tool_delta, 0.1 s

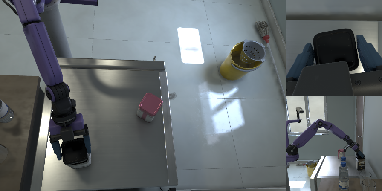R -124 725 114, 16 77 -62, -97 0 -25, 81. Camera 1726, 13 91 41, 99 -14 0

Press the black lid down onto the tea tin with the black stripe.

R500500500500500500490
